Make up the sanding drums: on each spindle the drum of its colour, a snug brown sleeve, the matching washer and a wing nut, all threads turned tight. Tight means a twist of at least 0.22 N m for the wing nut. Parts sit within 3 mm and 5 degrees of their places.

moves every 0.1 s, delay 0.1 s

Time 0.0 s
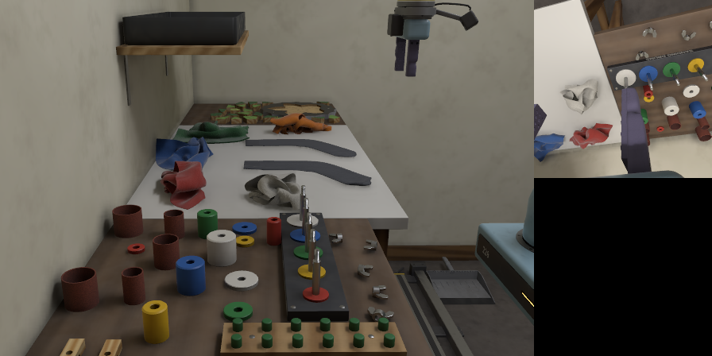C519 R564534488500600500502500400072e643466478

hold
R494502499500503499500
R486505497500509498500
R472512493500518497500
R458520489499527496491
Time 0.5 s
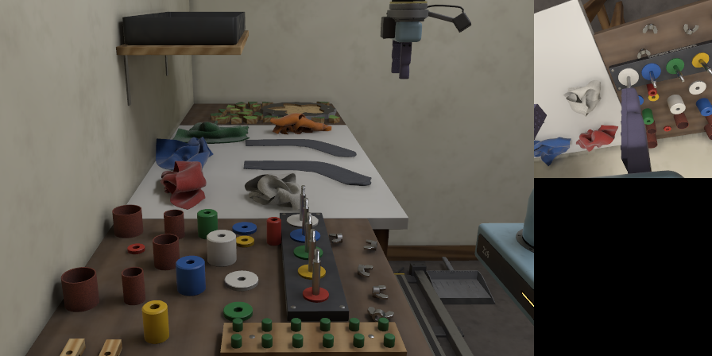C519 R558536487503600500487500401072e635466478

R448528487498532495500
R445533487497534494500
R445534486497535495500
R444536486496535496500
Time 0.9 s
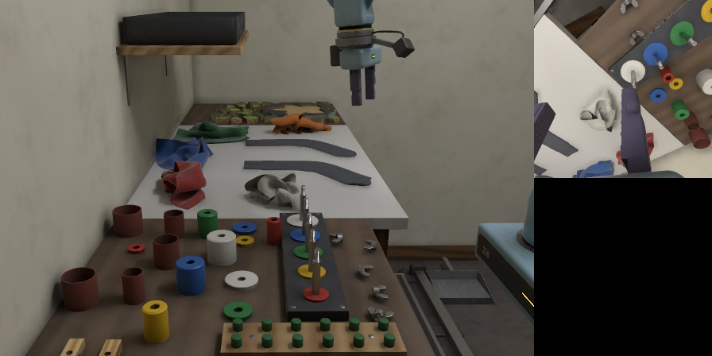C519 R537548482509599494446500416063e614470479

R444537486496535496500
R445536486495535497500
R444537485494534498500
R444537486494534499500
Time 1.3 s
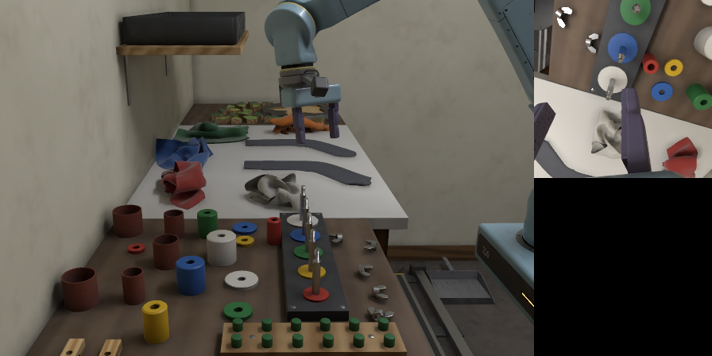C519 R510566474508598481408500460063e582485478

R444538486494534499500
R444538486494534500500
R445537488494533501500
R448536488494531502500
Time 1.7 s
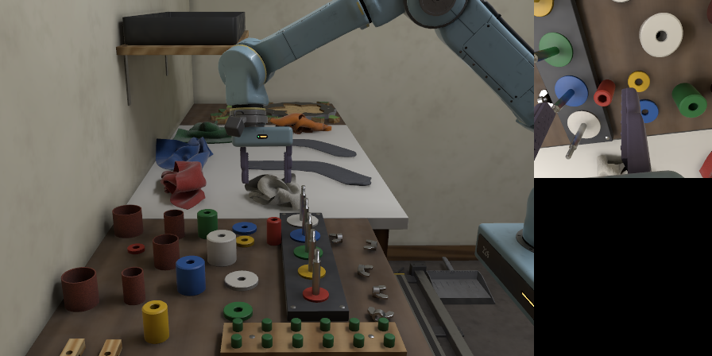C519 R489581469500596472400501504063e567499476

R457531491495525502500
R471522494497517502500
R485511497499509502500
R494504499
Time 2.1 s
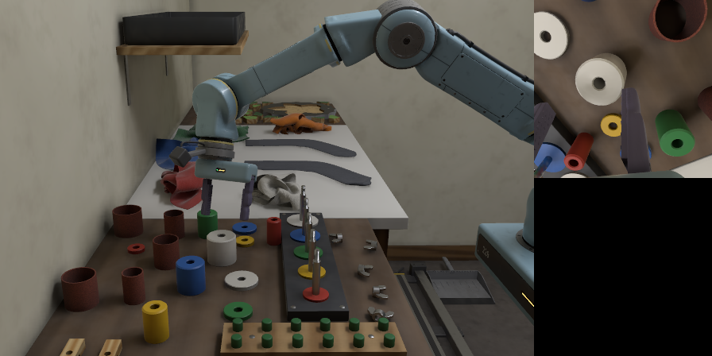C519 R473593465488594468407501537063e555515472

hold
hold
hold
hold
R500503499
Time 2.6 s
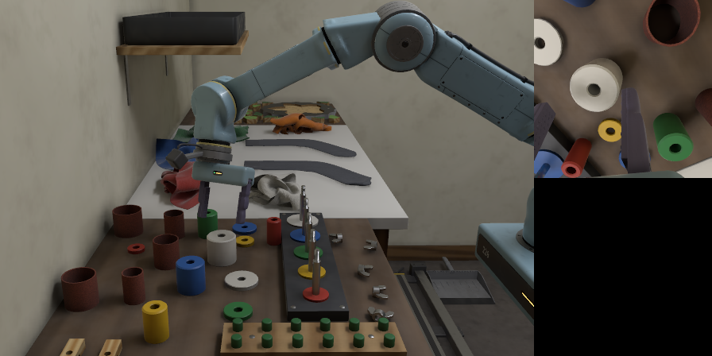C519 R472593465487594468407500537063e555515473

R500507497
R500515497
R500520497
R501521498
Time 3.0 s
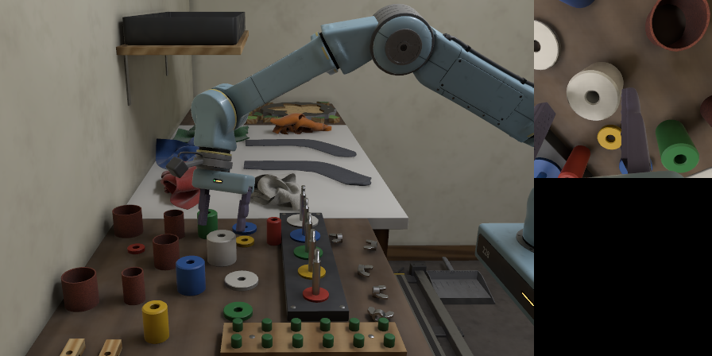C519 R472599464487594468407500537063e553517472

R502518498
R502512499
R502506499
hold
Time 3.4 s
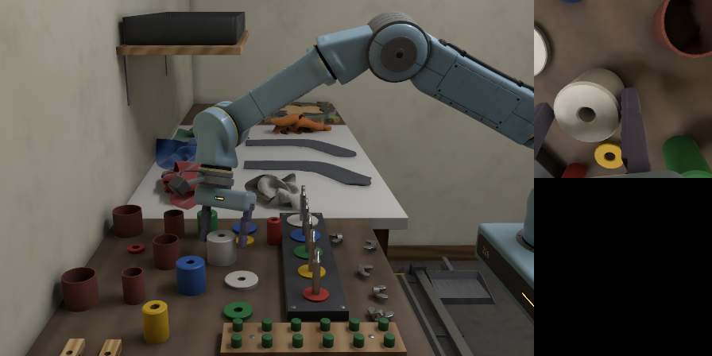C519 R473605463487594468407500537063e552519472

hold
R500500500500501500481
hold
R500500500500500500500
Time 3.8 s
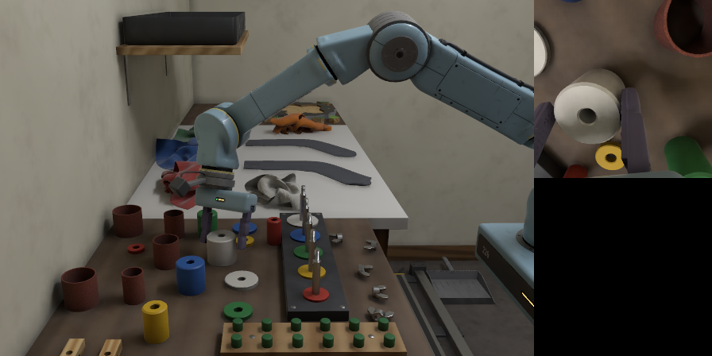C519 R473605463487594469407500538051e552519472

hold
hold
hold
R505493504500499500490
R510484509
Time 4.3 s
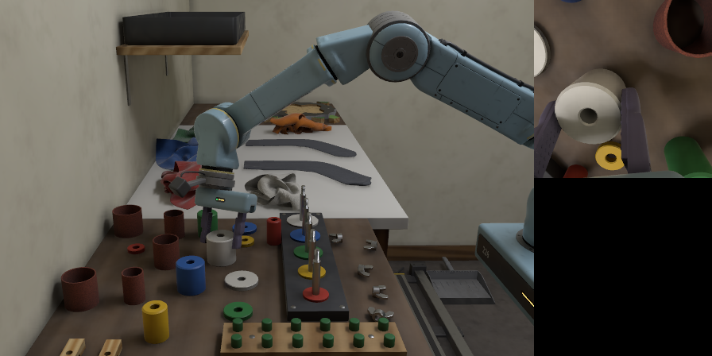C519 R474604463487594468407500537051e553518472

R520471517500498500500
R529464524500497500500
R535460530500497500500
R539462533500496499500
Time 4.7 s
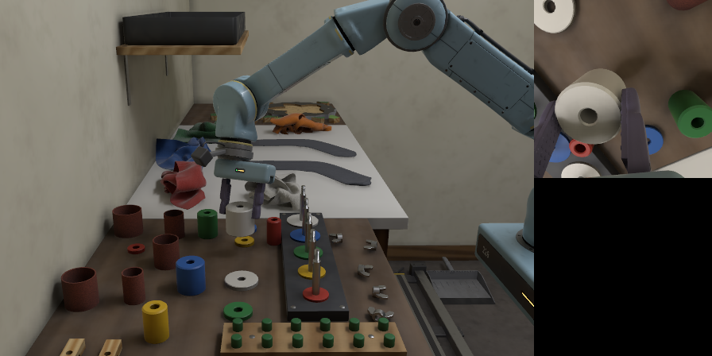C519 R483592472487594468406499534051e560507475

R542465535500496499500
R543469536500496499500
R542479536500496499500
R538491533500496500500
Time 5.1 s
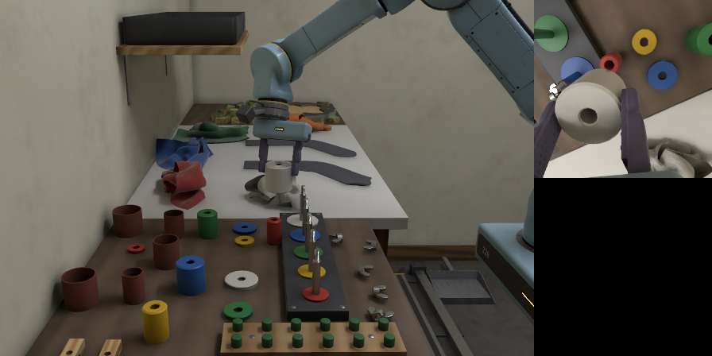C519 R503577489490594467404500528051e577489485

R527502523500497500500
R516507513
R507506506500499499500
hold
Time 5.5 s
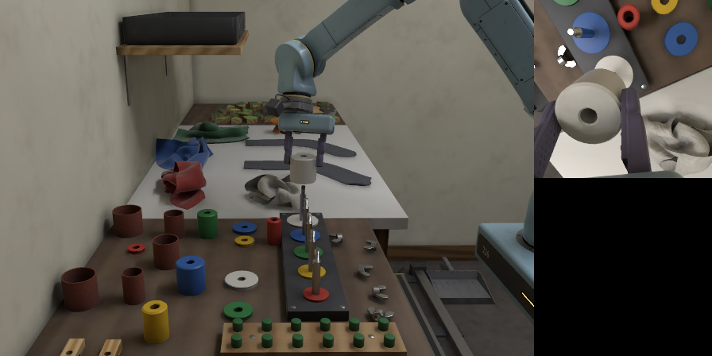C519 R511578496491594467403500525051e581487488

hold
hold
R500502500
R499505500
R499511501
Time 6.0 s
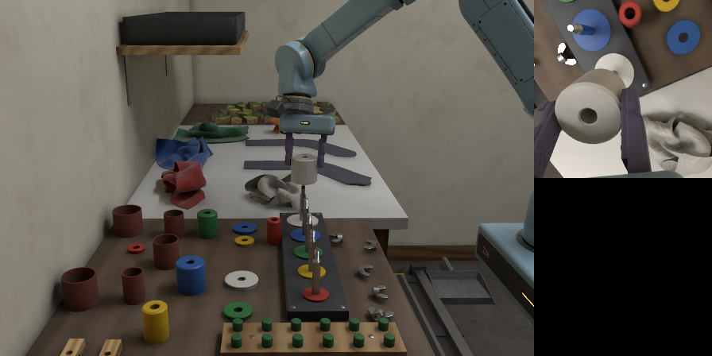C519 R511579496492594467403500525051e581487488

R500517501
R500522500
R500524500
R500525500
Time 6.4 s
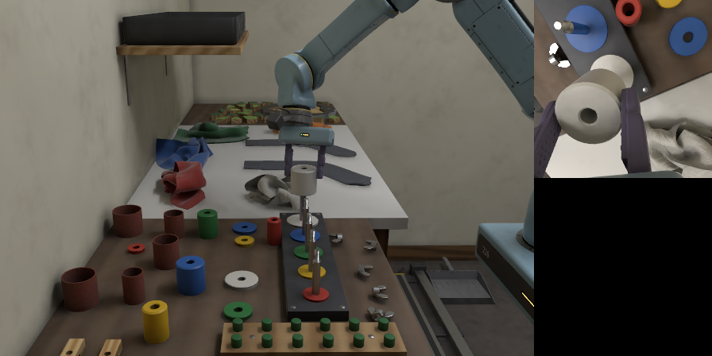C519 R511587496492594467403500525051e576490489

R500525500
R500522500
R500518500
R500511500
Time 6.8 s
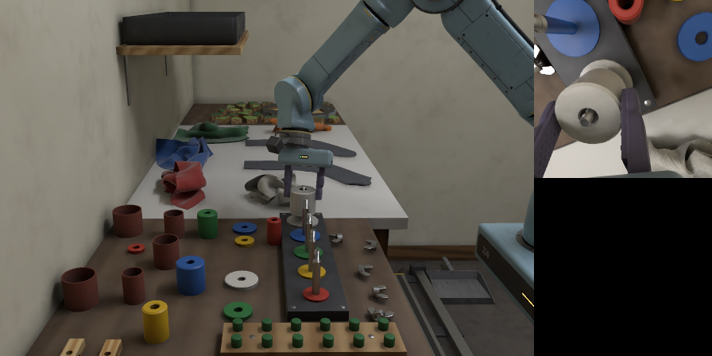C519 R511597496492594467403500525051e572495491

R500506500
hold
hold
R500500500
hold
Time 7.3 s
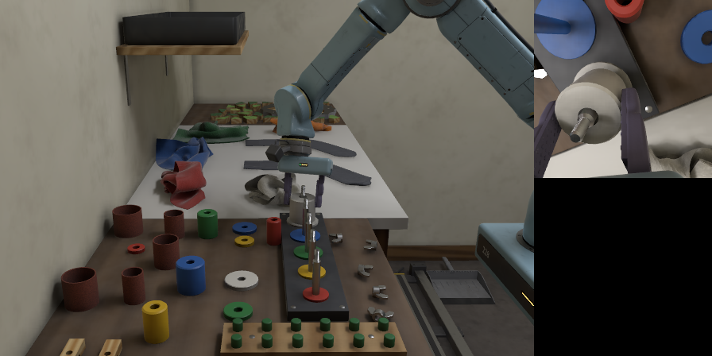C519 R511599496492594467403500525051e571495491

hold
hold
R500500500500500500510
R500501500500500500508
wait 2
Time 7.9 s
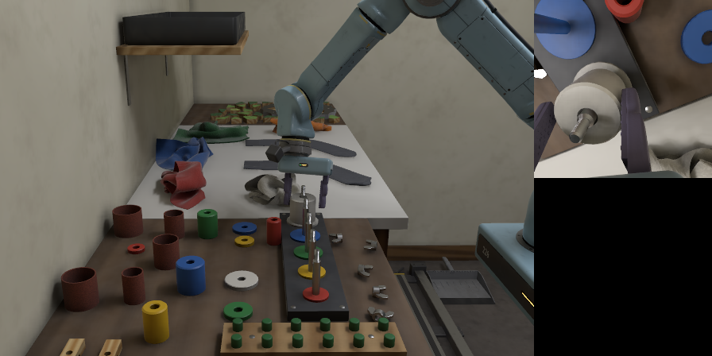C519 R511600496492594467403500525059e571495491

R499499500
R499496501
R499490500
R498479499
R494471495500501500500
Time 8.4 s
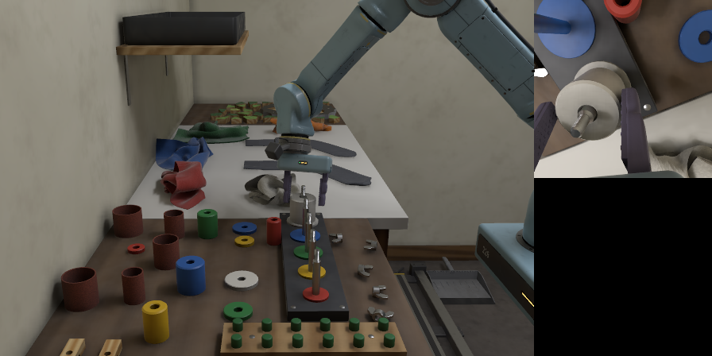C519 R511596496492594467403500525059e573493490

R487467486500502500500
R479471475500503500500
R470480464500505500500
R464491458500506500497
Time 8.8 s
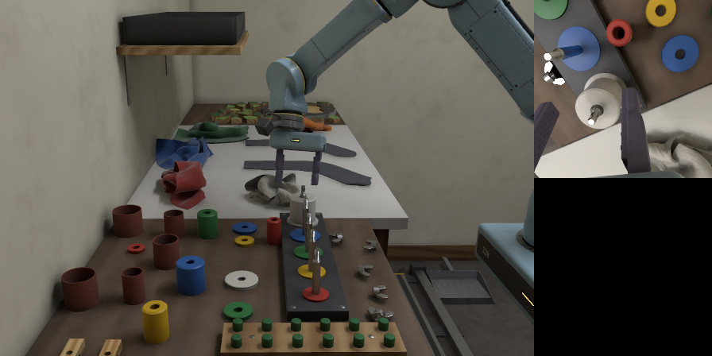C519 R505585490491594467404500527059e575491486

R461500454500506500500
R460506453500506500500
R461510454500506501500
R461513454500506501500
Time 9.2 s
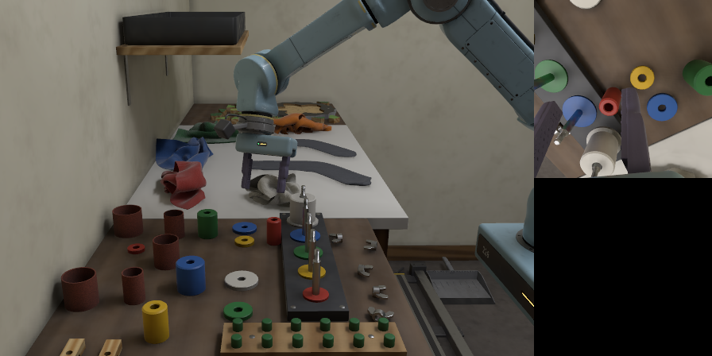C519 R489583471488594468407501536056e567498474

R461515454500506500500
R462517456500506500500
R465518460500506501500
R470517465500505501500
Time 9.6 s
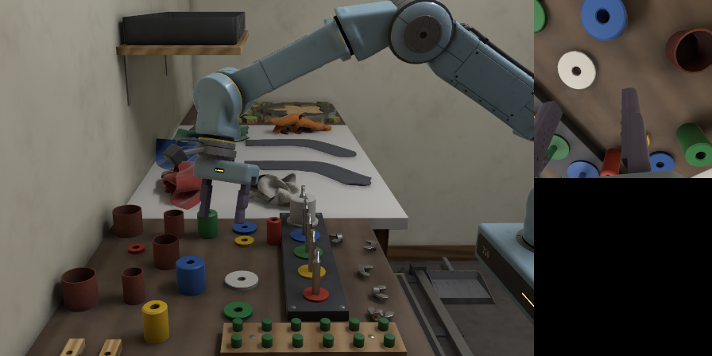C519 R471590448485594470411501545056e555517461

R478515476500503501500
R488510487
R495504496
hold
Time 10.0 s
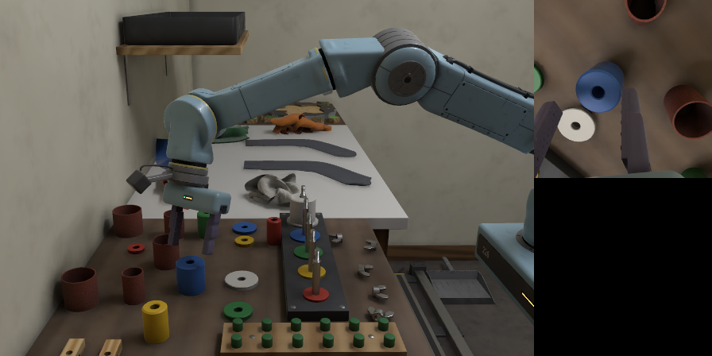C519 R463596439483594471413500549056e551527457

hold
hold
R500503500
R500507500
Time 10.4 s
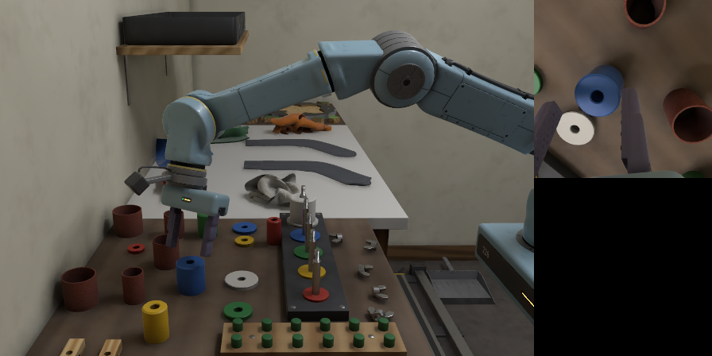C519 R463596439483594470413500549056e551527457

R500513500
R500517500
R502518500
R502515499
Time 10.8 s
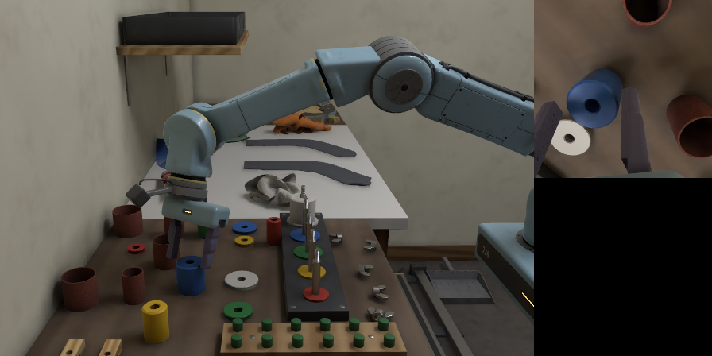C519 R463602439483594470413500549056e550529457

R502509499
R502505499
hold
hold
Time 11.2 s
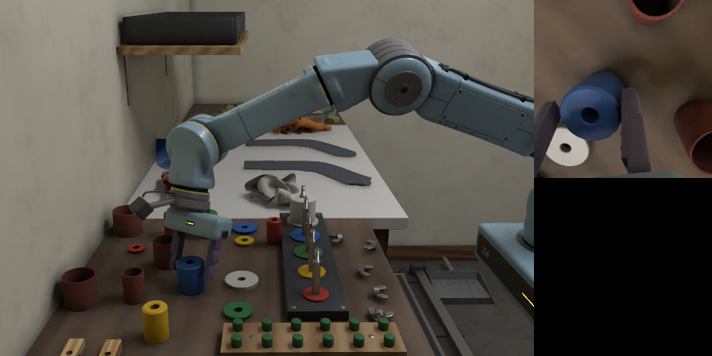C519 R464605438483594470413500549056e550529457

R500500500500500500482
hold
hold
hold
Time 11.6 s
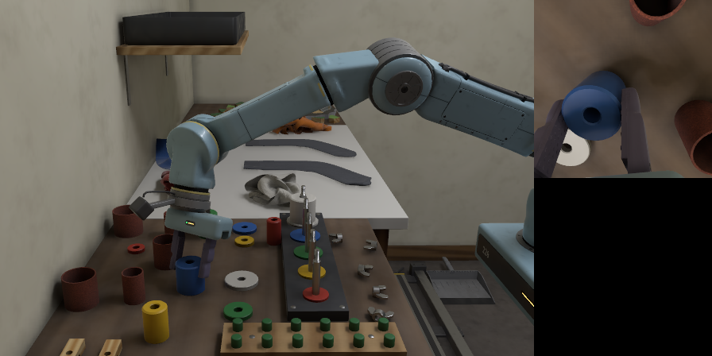C519 R464605438483594470413500549045e550529457

hold
hold
R503493503500499500490
R508484507500497500500
R518473514500494500500
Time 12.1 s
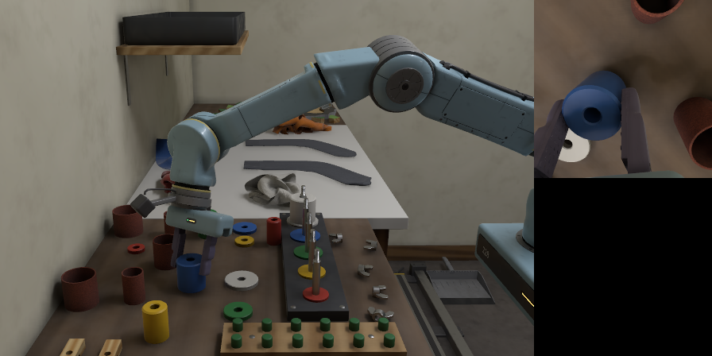C519 R466602440484594470412500547045e551526457

R527466520500490500500
R536462526500486499500
R541464531500484499500
R544469533500484499500
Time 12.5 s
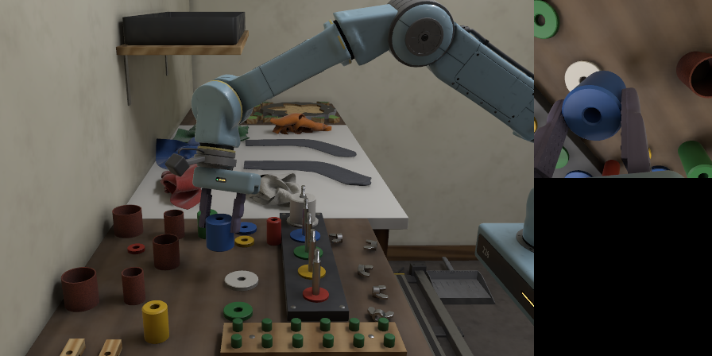C519 R480587451489594468404499529045e561507465

R546472534500483499500
R547476535500482499500
R547481536500482499500
R545492533500482499500
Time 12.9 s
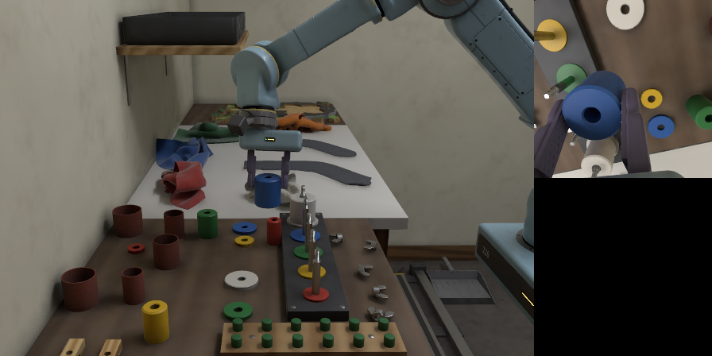C519 R500576466498594466400499504045e574492475

R539502530500484499500
R527509521500489499500
R516510512500494499500
R507507505
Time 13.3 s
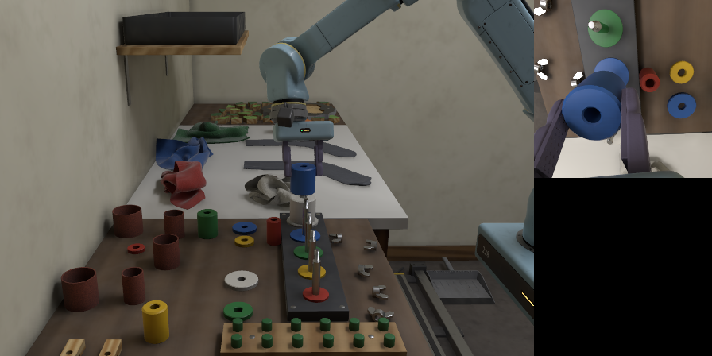C519 R512579476505594466401500486045e579488481

hold
hold
hold
R500502499
R500506499
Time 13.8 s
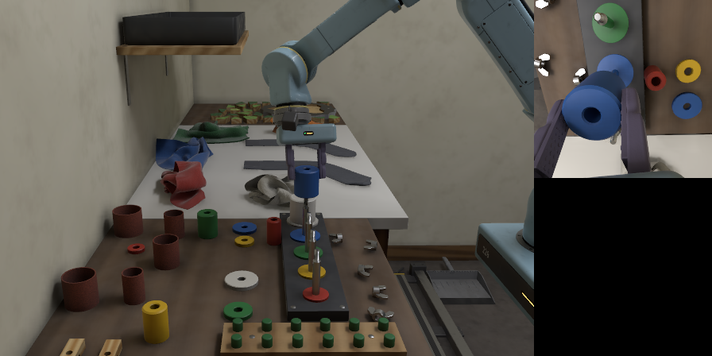C519 R512580476505594466401500486045e578488481

R500512500
R500517500
R500522500
R500524500
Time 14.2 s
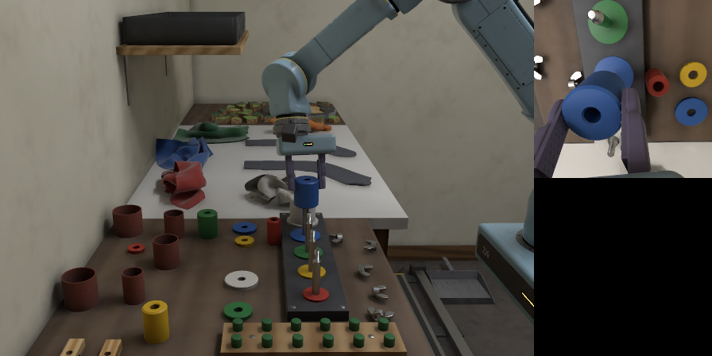C519 R512587476505594466401500486045e575490482

R500525500
R500524500
R500520500
R500516500
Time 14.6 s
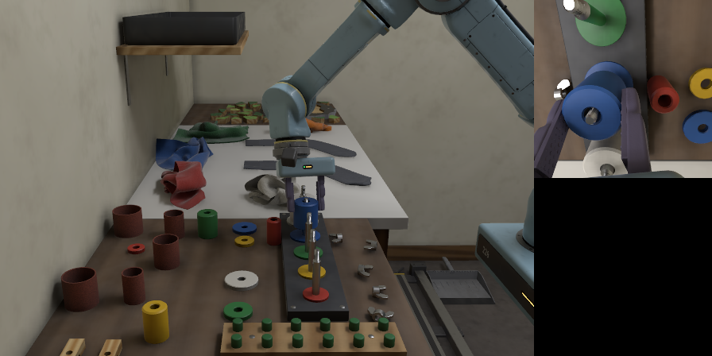C519 R512597476505594466401500486045e571495482

R500510500
R500505500
hold
hold
R500500500
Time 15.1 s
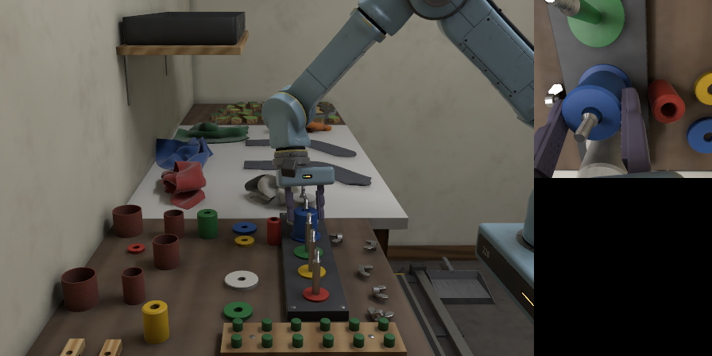C519 R512600476505594466401500486045e569496483

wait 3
R500500500500500500510
R500501500500500500508
hold
R499501500
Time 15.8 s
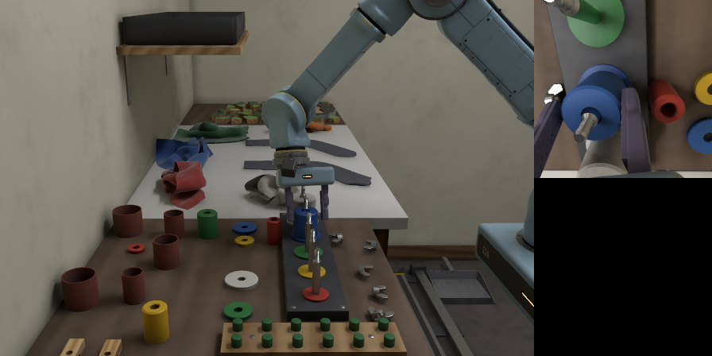C519 R512600476505594466401500486053e569496483

R499499500
R499495500
R498486500
R496471501500501500500
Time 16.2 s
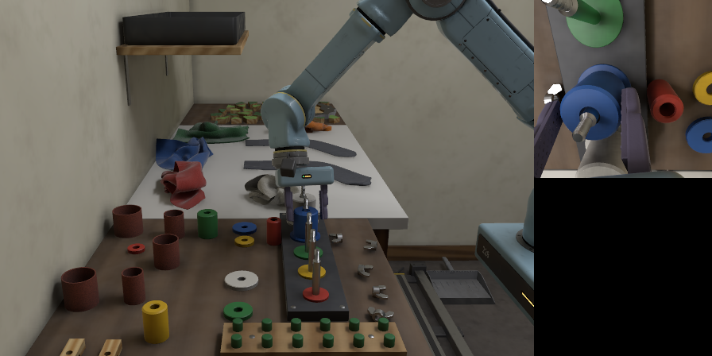C519 R512598476505594466401500486053e570495482

R491459502500504501500
R481453506501509501500
R467459511503515500500
R453477516504522499500
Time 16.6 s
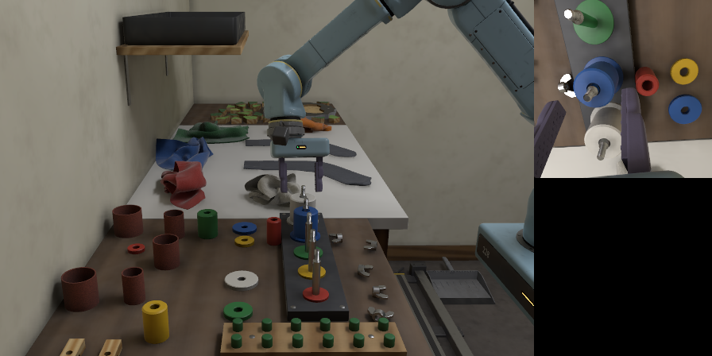C519 R506581478501594467400500496053e574491481

R444498519504527499500
R441517520504529499500
R443529520504528499500
R447537518504525499500
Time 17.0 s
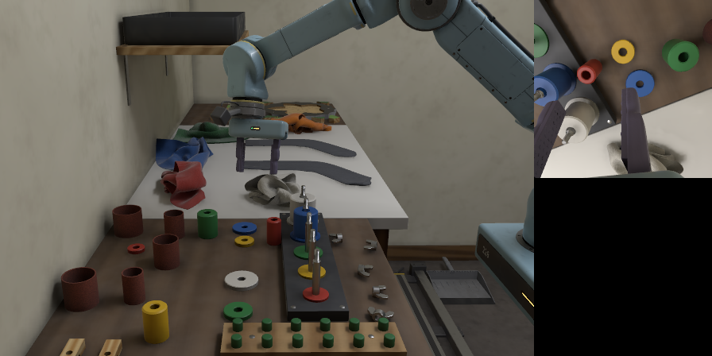C519 R482581486492596475406501535053e559508479

R456537515503521500500
R470530511502515500500
R483520507501509500500
R493510503
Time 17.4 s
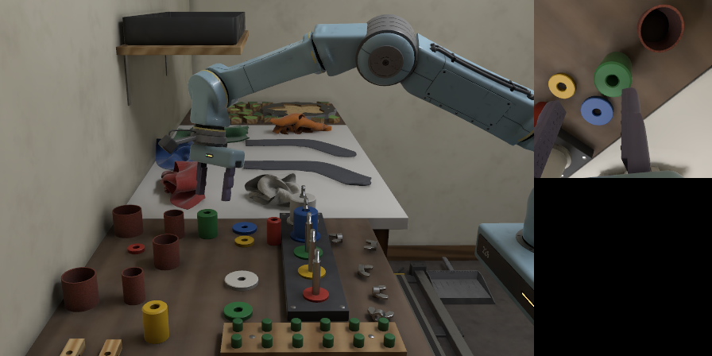C519 R466594491487597481419501558053e549525480

R498503501
hold
hold
R500503500
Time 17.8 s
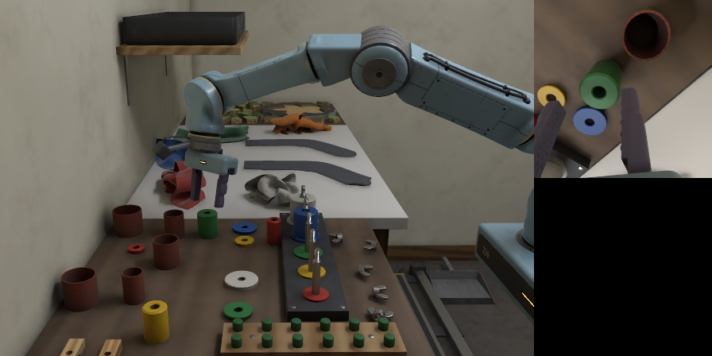C519 R465596492487597482420500560053e549526481

R500507500
R500514500
R500518499
R501517498
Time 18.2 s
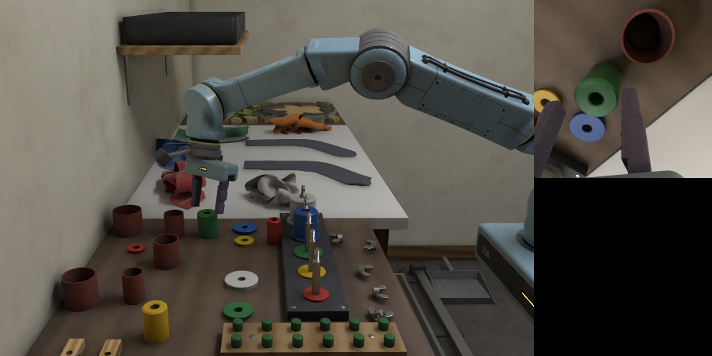C519 R465601491487597482420500560053e548528480

R502514498
R502509499
R501505499
hold
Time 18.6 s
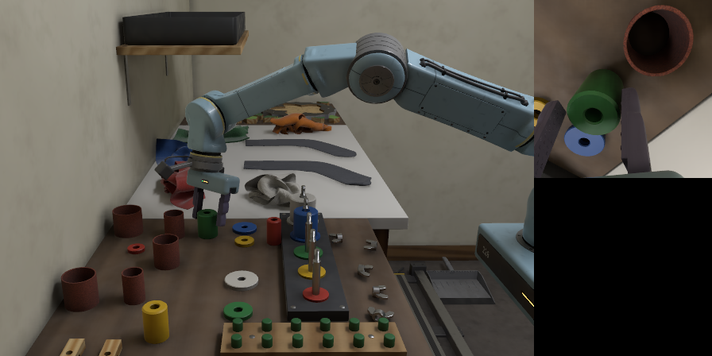C519 R466606491487597482420500560053e547529480

hold
R500500500500500500479
hold
hold
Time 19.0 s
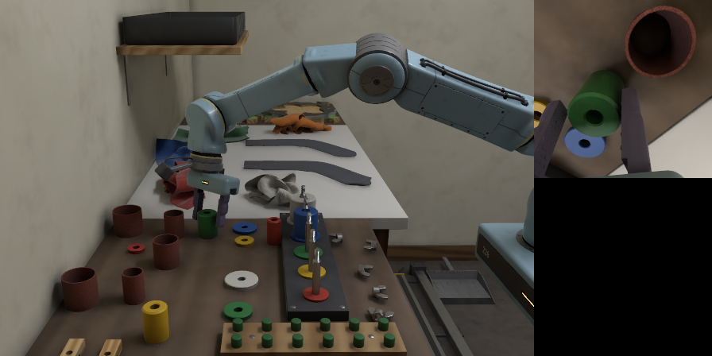C519 R466606491487597482420500560041e547529480

hold
hold
hold
R502494499
R506486496500500500490
